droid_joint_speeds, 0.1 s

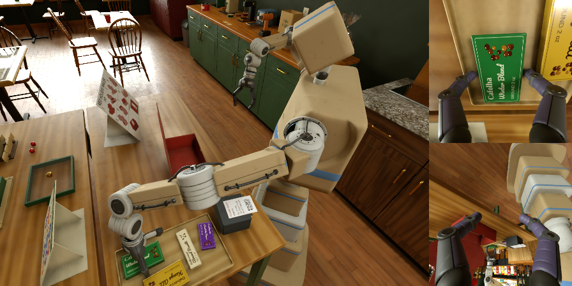R joints 120 62 -119 122 -58 22 -26, 334 -261 175, 0 43 -90, -100 0 0, 66, tips 0 -42 146, 0 41 146. L joints 89 47 -126 40 -63 26 50, 418 577 22, 0 0 -100, -77 64 0, 87, tips 0 52 146, 0 -52 147. Torso joints 502. Base. Camera 89 780 825, 27 -70 -66, -93 -38 2

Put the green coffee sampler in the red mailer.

[0.00, 0.00, 0.00, 0.00, 0.00, 0.00, 0.00, 0.47, 0.000, 0.000, 0.000, 0.000, 0.000, 0.000, 0.00, 0.00, 0.00, 0.00, 0.00, 0.00, 0.00, 0.41, 0.000, 0.000, 0.000, 0.000, 0.000, 0.000, 0.000, 0.000, 0.000, 0.00]
